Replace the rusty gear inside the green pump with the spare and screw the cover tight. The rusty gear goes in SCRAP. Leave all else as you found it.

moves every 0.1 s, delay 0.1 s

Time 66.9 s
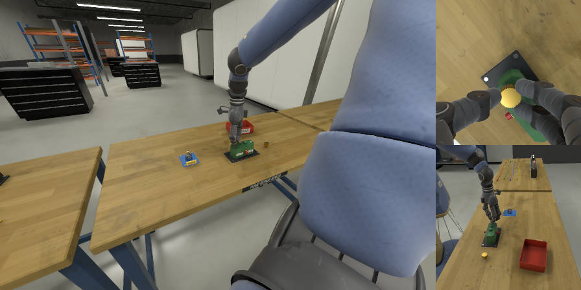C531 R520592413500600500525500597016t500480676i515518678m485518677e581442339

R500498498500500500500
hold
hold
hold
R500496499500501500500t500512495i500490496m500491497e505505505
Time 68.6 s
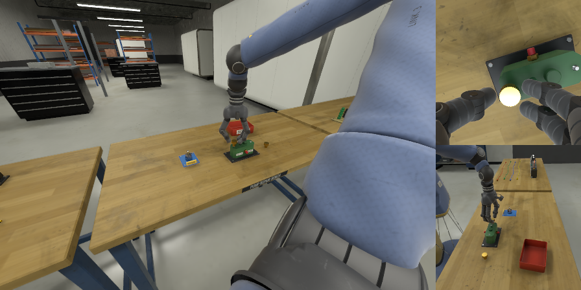C531 R519591414500600500600500490031t500473676i515526678m485526678e600459351

R500499499500549501500
R501499499500549500500e507512508
R500498499500549500500
R500498499500548500500
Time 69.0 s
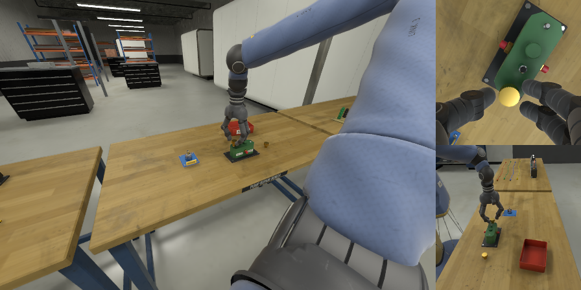C531 R520591414500600500568500426031t500472676i515526678m485526678e604465353

R501498499500548500500
R501499499500548500500
R500498499501549500500
R501498498501548500500e507511507
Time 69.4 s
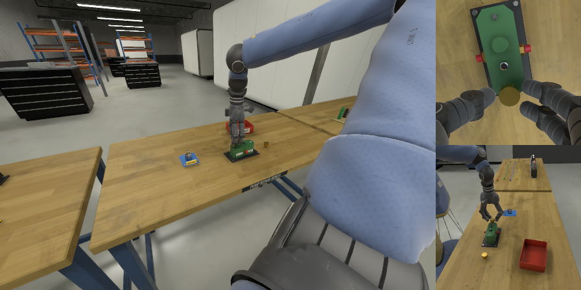C531 R520591415500600500502500400031t500472676i515526678m485526678e608470356

R501499498500546501500e502503502
R501498498500545501500
R501498498500546500500
R501499498500548500500e505511507
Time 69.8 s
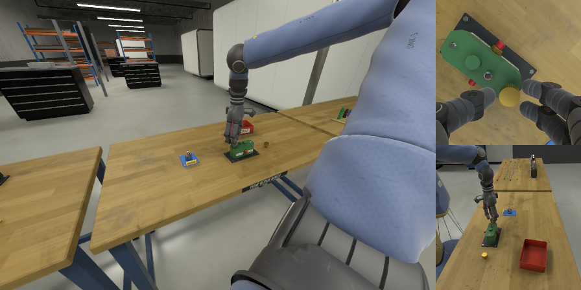C531 R520591414500600500438500422031t500472676i515526678m485526678e610472357

R500499498500549500500
R500498498500549500500
R500499498500548501500
R500500497500548501500
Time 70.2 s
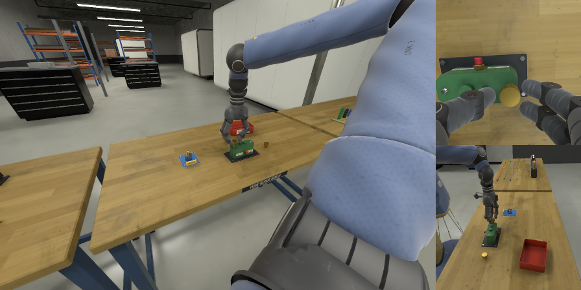C531 R521591414500600500401500483031t500472676i515526678m485526678e612477359

R500500497500549500500
R500499497500549500500e503510506
R499499498500548500500
R499499498501548500500
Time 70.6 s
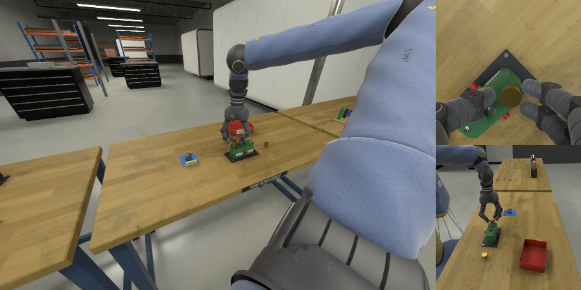C531 R520592414500600500415500553031t500472676i515526678m485526678e614481362

R499499498501549500500
R499499498500548501500
R499499498500547501500e503507503
R499498498500544501500e496490495
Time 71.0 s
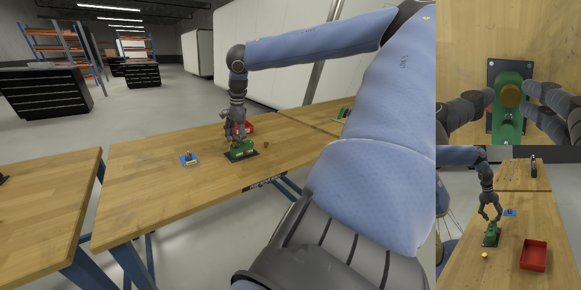C531 R520592413500600500471500596031t500472676i515526678m485526678e615485363

R499498498500529500500
R500497498501512500500
hold
R501499499500500500500
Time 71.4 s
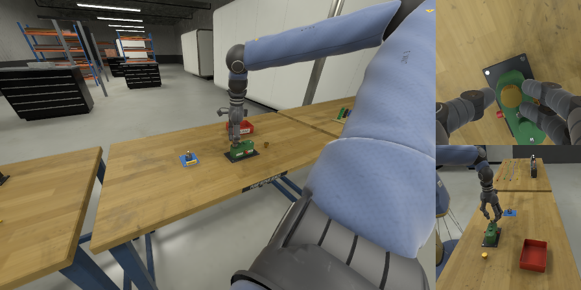C531 R520592413500600501497499600031t500472676i515526678m485526678e614482362

hold
Rt500502500i500497500m500498500
R499498499500499500500t500504500i500495500m500496500e498496498
R500498499500498500500i500495500m500496500e496491495
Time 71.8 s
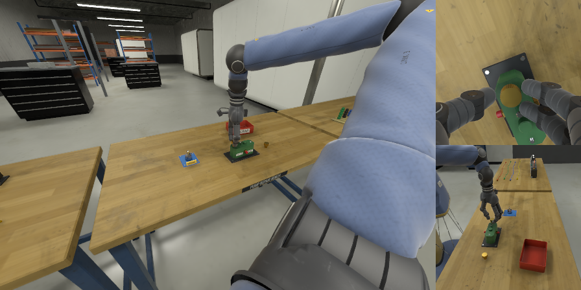C531 R520592413500600500497500600028t500474676i515524678m485524678e613480361

R500498498t500504500i500495500m500496500e497493496
Rt500504500i500495500m500496500
Rt500504500i500495500m500496500
R500499499500499500500t500504501i500500499m500501500
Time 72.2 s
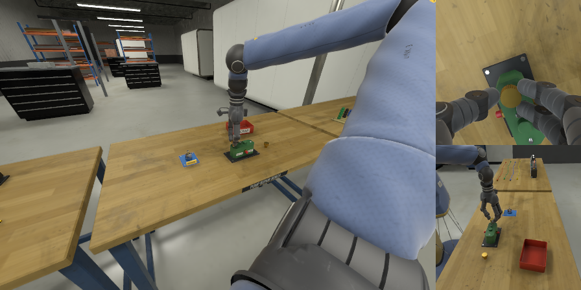C531 R520592414500600500496500600019t500479676i515520679m485521678e612478360

R500499498500494500500t500501500i500498499m500498500e497494497
R500499498500487500500t500507497i500493498m500493498e495490495
R501498499500474500500t500513494i500487496m500488496
R501499499500460500500t500516493i500485495m500486495
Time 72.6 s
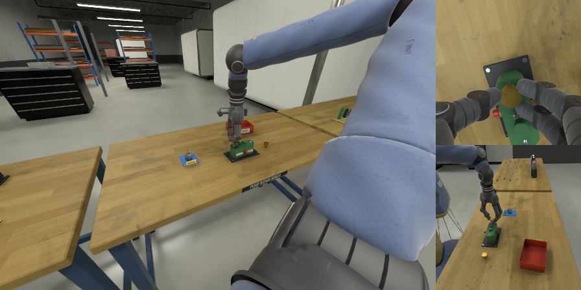C531 R520592414500600500474500597017t500480676i515519678m485520678e610474358

R501498499500454500500i500485495m500486495e496491495
R501498499500454500500i500486495
R500498499500455500500e500500501
R500498499500454499500t500516493
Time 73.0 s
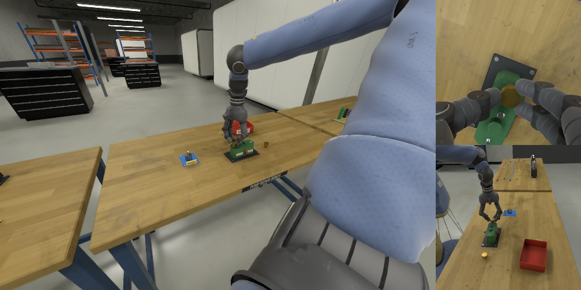C531 R520592414500600500419500559016t500480676i515518678m485519678e609471356

R500498500500452499500
R500498499500451500500
R500498499500451500500
R500498500500451500500
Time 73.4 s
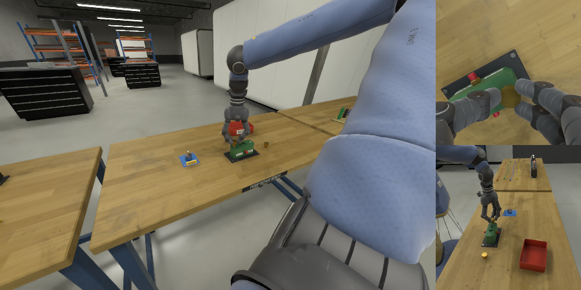C531 R521592414500600500400500491015t500480676i515517678m485519678e607468355

R499498499500451499500
R499498499501452499500e490489495
R499498499500452500500
R499498499500451500500
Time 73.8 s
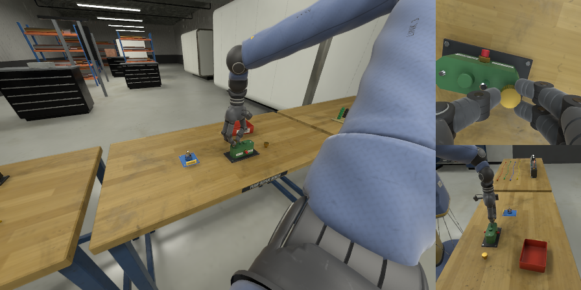C531 R520592414500600500431500427016t500480676i515517678m485518677e603462352

R499498499500451500500e489489496
R498498499500451500500
R498498499500451499500
R498497498501452500500i500488496m500489496
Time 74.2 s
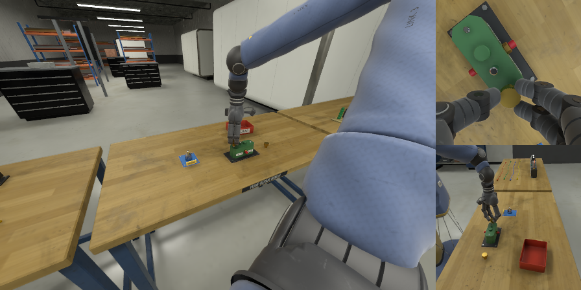C531 R520592415500600499498499400015t500480676i515517678m485518677e597457350

R498498498501452500500
R499498498500451500500e488490495
R498497498500451500500
R498498497500451500500
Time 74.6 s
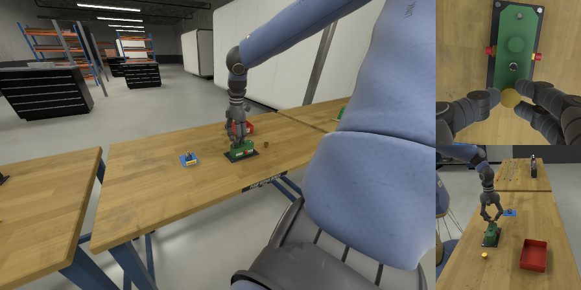C531 R520592415500600500565500424016t500480676i515518678m485518678e592452346

R499498497500451500500
R499497497500452500500
R499497497500452500500e486490494
R499498497500451500500
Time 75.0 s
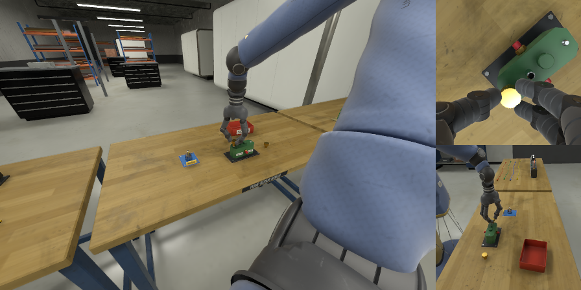C531 R519592414500600500599500486016t500480676i515518678m485519678e587447343

R500497497501451500500
R500497497500451500500
R500497497500451500500
R500496497500452500500e494496498
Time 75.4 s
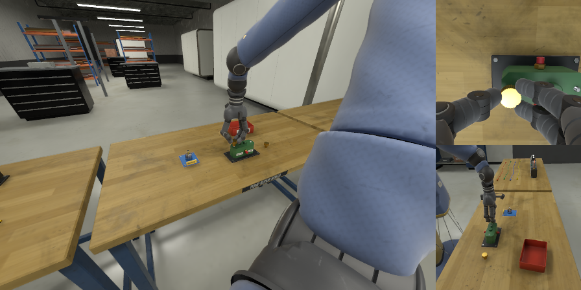C531 R519592414500600500583500556015t500480676i515518678m485519678e581442340

R501496497500452500500e500500501
R501495498500451500500e502502502
R501497499500460500500e502503503
R501498499500480500500
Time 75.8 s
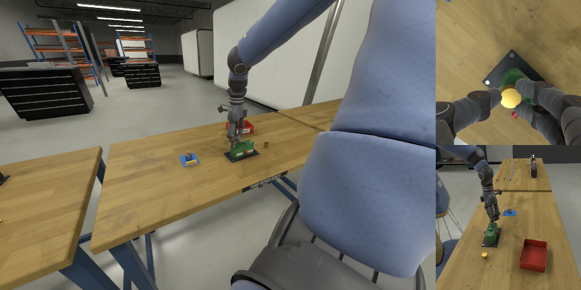C531 R520591414500600500530500596015t500480676i515518678m485519678e581442339

hold
hold
R496491496500517500500e528520513
R491484491500533500500e553540525
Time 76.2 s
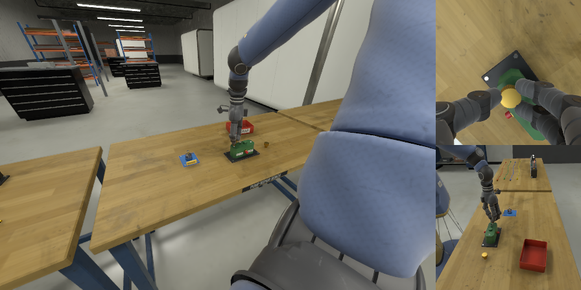C531 R520590413500600500534500594015t500480676i515518678m485519678e586444341

R481485482500539500500e553551535
R469490473500539500500e537554543
R461499468500538500500e520553547
R461507469500537500500e500536540
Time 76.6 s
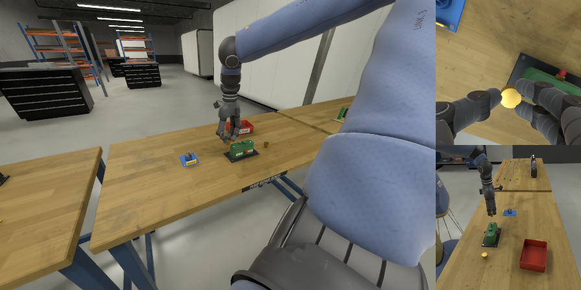C531 R507586404500600501579500561015t500481676i515518678m485519678e602466356

R469521474499536500500
R478535480499537500500
R487541487500534501500
R495538494500526501500
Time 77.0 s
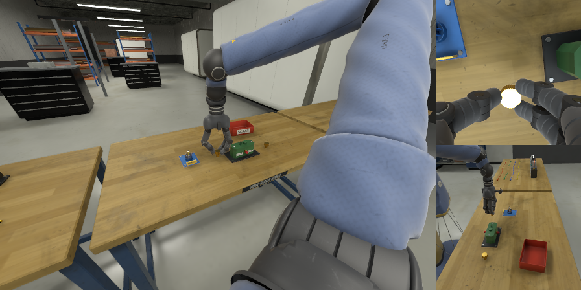C531 R498600396501600500599499513015t500481676i515518678m485519678e596473368

R499528497500516501500
R500517498
R500508498
hold
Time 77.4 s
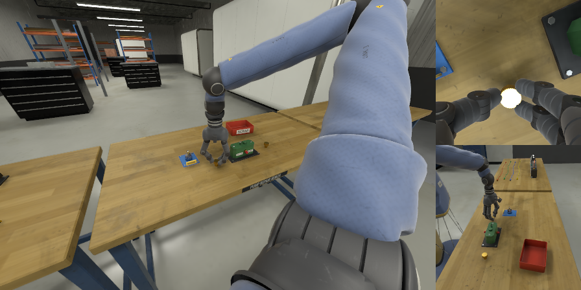C531 R497609395501600500600499498015t500481676i515518678m485519678e595478373

hold
hold
Rt500508497i500493497m500494498
Rt500500501i500499500m500499500
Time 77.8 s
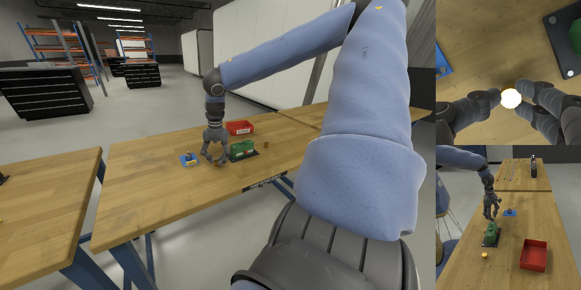C531 R498609395500600500600500498016t500480676i515518678m485519678e595478373

Rt500499500i500502500m500501500
Rt500498500i500503500m500503500
Rt500497499i500504500m500504500
Rt500492500i500510500m500509500
Rt500482500i500518500m500517500
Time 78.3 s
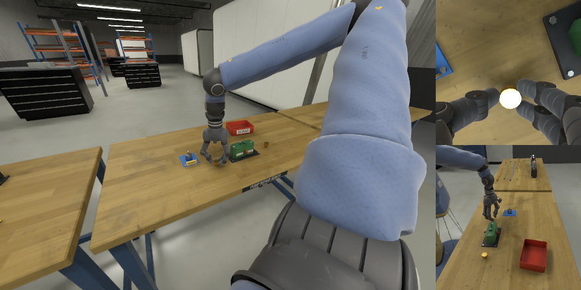C531 R498609395500600500600500499023t500477676i515522678m485523678e595478373

Rt500481501i500519500m500518500
hold
hold
hold
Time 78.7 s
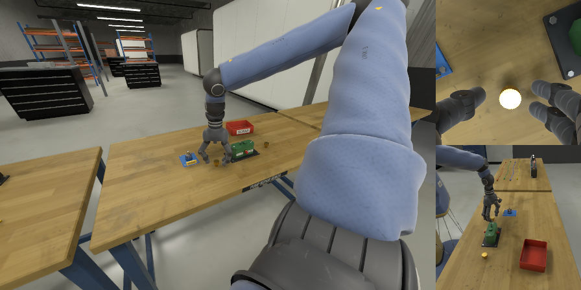C531 R498609395500600500600500499061t500458677i515541678m485541678e595478373

hold
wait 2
R500495498
R500490498
R500482499500504500500
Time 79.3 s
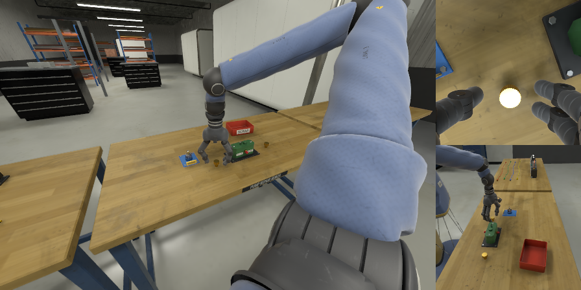C531 R498607395500600500600500499063t500457677i515542678m485542678e595477372

R501472500500511500500
R507463503500518500500
R516458509500524500500
R526463517500527500500
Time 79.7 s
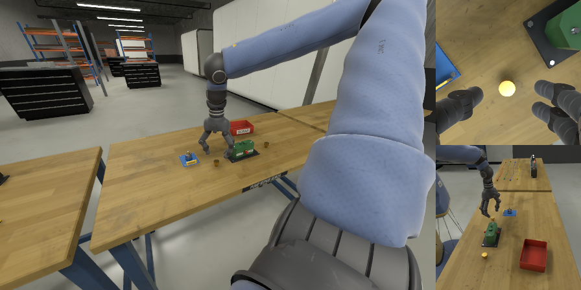C531 R501593397500600500597500474063t500457677i515542678m485542678e601474365

R534476524500528500500e523498481
R540488528500528500500e519495480
R543495529500528499500e517498483
R542498529501528499500e510492483
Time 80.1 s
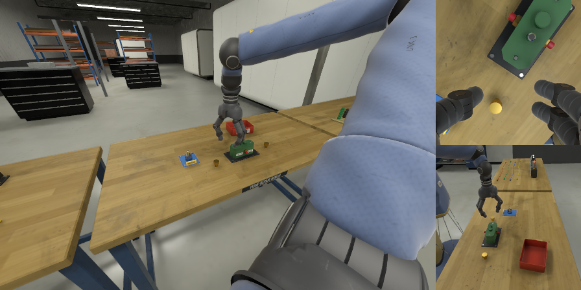C531 R517587409499600499578500437063t500457677i515542678m485542678e611473357

R540500528501528499500e508493486
R532500521501525499500
R521504513501520499500
R511505507501513499500
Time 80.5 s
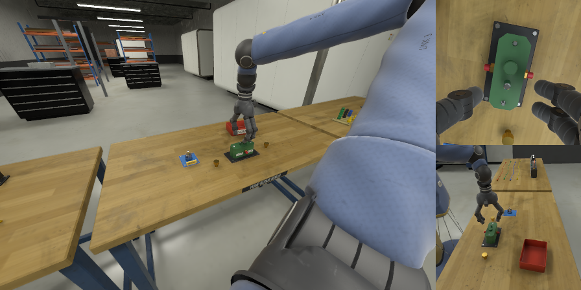C531 R530588419499600500550500413063t500457677i515542678m485542678e615473353

R504502502501506499500
hold
hold
R500499498500500500500
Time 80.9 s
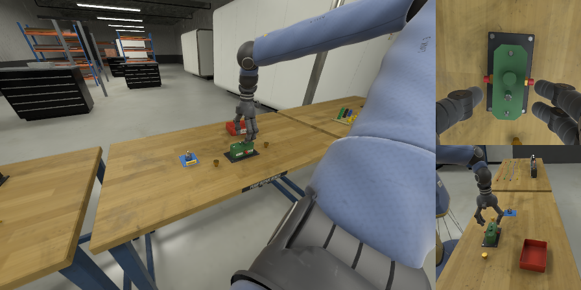C531 R531589420500600500545500411063t500457677i515542678m485542678e615473353

R500504499
R500512499
R500517499
R500517499
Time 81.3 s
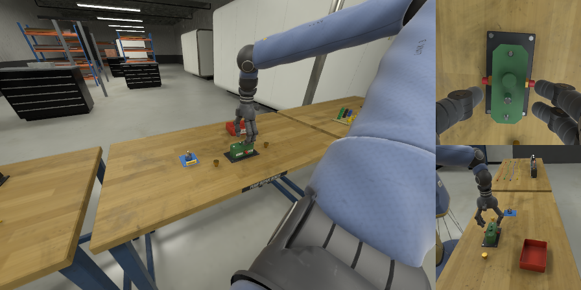C531 R531594420500600500545500411063t500457677i515542678m485542678e615476355

R500514499
R501511498
R501507498
hold
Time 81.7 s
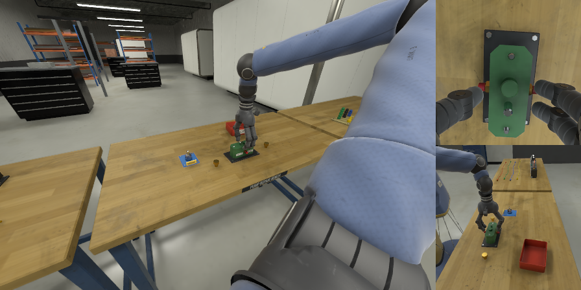C531 R531599420500600500545500411063t500457677i515542678m485542678e616479358

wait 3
Rt500504500i500496500m500496500
Rt500505500i500495500m500495500
R500499499t500505500i500495500
Rt500505500i500495500m500495500
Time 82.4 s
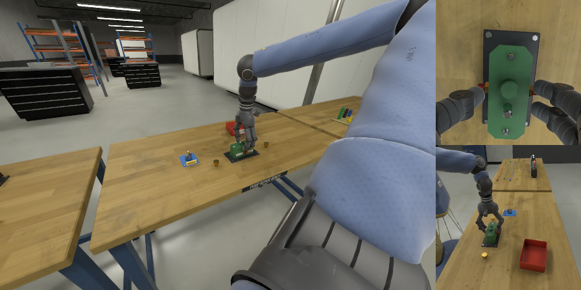C531 R531599420500600500545500411056t500460677i515539678m485539678e616479358

Rt500505500i500495500m500495500
Rt500506500i500494500m500495500
Rt500501500i500499500m500499500
Rt500509497i500493498m500494498
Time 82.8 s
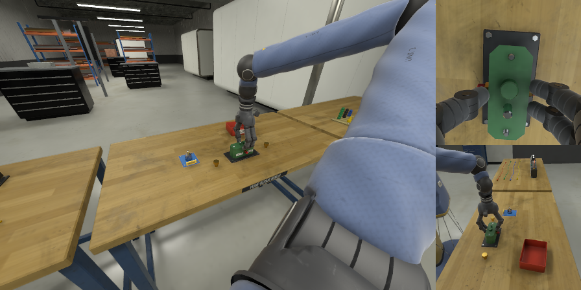C531 R531600420500600500545500411046t500466676i515534678m485535678e616479358

Rt500518494i500486496m500487497
Rt500524491i500481494m500482495
Rt500523493
Rt500523493i500481495m500481495
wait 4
R500497498
R499490498
R499483498
R500478498
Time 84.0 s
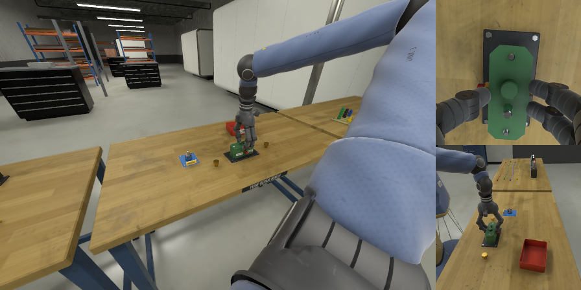C531 R531598420500600500545500411045t500466676i515534678m485534678e616478356

R499477499
R494475506
R487475514
R477481525
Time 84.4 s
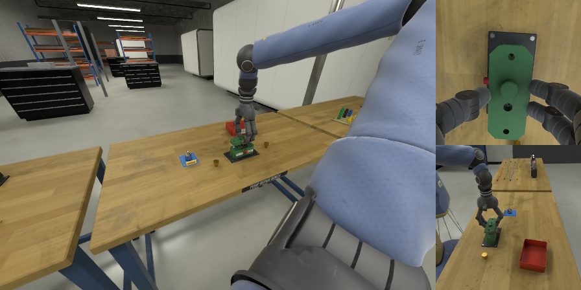C531 R529589422500600500545500411045t500466676i515534678m485534678e612473356

R469490533
R466497538
R467502538
R471513533
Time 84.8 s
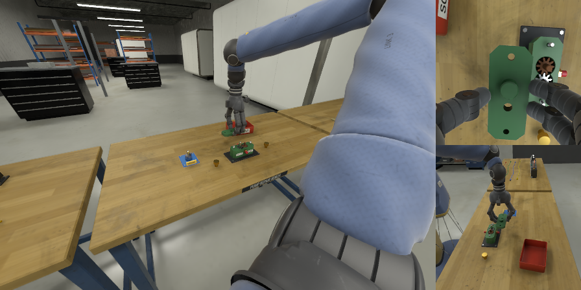C531 R517586437501600499545499411045t500466676i515534678m485534678e594470366

R475525527
R483537518
R490542511
R497538504
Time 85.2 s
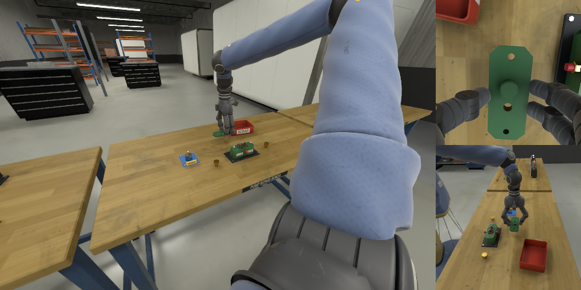C531 R507600448501600499545499411045t500466676i515534678m485534678e583476377

R500528499
R501517497
R500508498
R500502498
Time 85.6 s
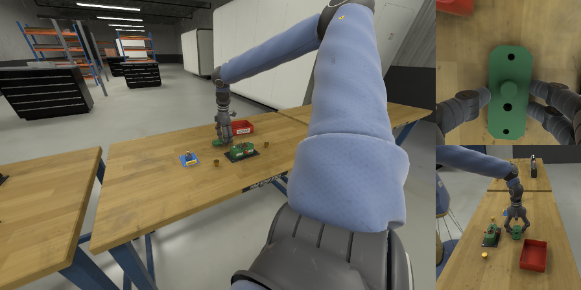C531 R507612448500600500545500411045t500466676i515534678m485534678e584481380

hold
hold
hold
R500499499
